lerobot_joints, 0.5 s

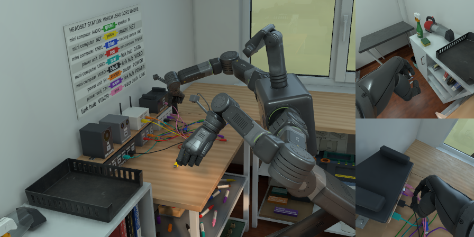R joints 119 67 -123 84 -118 89 -43, 512 -585 115, 28 -10 -96, -38 -92 -1, 0, tips 17 39 107, 19 53 109, 7 45 63, -10 43 55, -22 42 51. L joints 139 81 -102 140 -108 100 -61, 400 334 268, 35 -22 -91, -53 -85 0, 7, tips 17 -31 107, 18 -62 108, 6 -43 74, -10 -40 66, -22 -39 60. Torso joints 190. Base. Camera 331 1512 907, 6 -92 -38, -100 -5 -6
{"right_j1.pos": 119.2, "right_j2.pos": 66.7, "right_j3.pos": -122.7, "right_j4.pos": 84.4, "right_j5.pos": -118.3, "right_j6.pos": 89.5, "right_j7.pos": -42.8, "right_grip.pos": 0, "right_thumb_x.pos": 17.1, "right_thumb_y.pos": 39.3, "right_thumb_z.pos": 106.9, "right_index_x.pos": 18.8, "right_index_y.pos": 53.1, "right_index_z.pos": 108.9, "right_middle_x.pos": 6.7, "right_middle_y.pos": 44.7, "right_middle_z.pos": 62.6, "right_ring_x.pos": -9.8, "right_ring_y.pos": 43.0, "right_ring_z.pos": 55.5, "right_little_x.pos": -22.5, "right_little_y.pos": 42.4, "right_little_z.pos": 50.6, "left_j1.pos": 138.9, "left_j2.pos": 81.2, "left_j3.pos": -101.7, "left_j4.pos": 140.3, "left_j5.pos": -108.2, "left_j6.pos": 100.1, "left_j7.pos": -61.3, "left_grip.pos": 7, "left_thumb_x.pos": 17.3, "left_thumb_y.pos": -31.4, "left_thumb_z.pos": 106.7, "left_index_x.pos": 17.8, "left_index_y.pos": -62.5, "left_index_z.pos": 107.6, "left_middle_x.pos": 6.0, "left_middle_y.pos": -43.4, "left_middle_z.pos": 73.7, "left_ring_x.pos": -9.8, "left_ring_y.pos": -40.2, "left_ring_z.pos": 66.1, "left_little_x.pos": -21.7, "left_little_y.pos": -38.7, "left_little_z.pos": 59.6, "t1.pos": 190.2, "forward.pos": 0.0, "left.pos": 0.0, "turn_left.pos": 0.0}

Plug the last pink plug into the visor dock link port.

{"right_j1.pos": 120.0, "right_j2.pos": 66.5, "right_j3.pos": -122.1, "right_j4.pos": 83.5, "right_j5.pos": -118.6, "right_j6.pos": 89.8, "right_j7.pos": -43.8, "right_grip.pos": 0, "right_thumb_x.pos": 23.1, "right_thumb_y.pos": 69.3, "right_thumb_z.pos": 80.9, "right_index_x.pos": 25.9, "right_index_y.pos": 25.1, "right_index_z.pos": 81.9, "right_middle_x.pos": 6.7, "right_middle_y.pos": 45.2, "right_middle_z.pos": 62.4, "right_ring_x.pos": -9.9, "right_ring_y.pos": 42.9, "right_ring_z.pos": 55.4, "right_little_x.pos": -21.8, "right_little_y.pos": 42.4, "right_little_z.pos": 49.9, "left_j1.pos": 138.9, "left_j2.pos": 81.1, "left_j3.pos": -101.7, "left_j4.pos": 140.2, "left_j5.pos": -108.3, "left_j6.pos": 100.1, "left_j7.pos": -61.3, "left_grip.pos": 7, "left_thumb_x.pos": 17.1, "left_thumb_y.pos": -31.5, "left_thumb_z.pos": 106.6, "left_index_x.pos": 17.4, "left_index_y.pos": -62.7, "left_index_z.pos": 107.5, "left_middle_x.pos": 5.8, "left_middle_y.pos": -43.7, "left_middle_z.pos": 74.1, "left_ring_x.pos": -10.0, "left_ring_y.pos": -40.2, "left_ring_z.pos": 66.5, "left_little_x.pos": -21.5, "left_little_y.pos": -38.6, "left_little_z.pos": 59.6, "t1.pos": 190.3, "forward.pos": 0.0, "left.pos": 0.0, "turn_left.pos": 0.0}
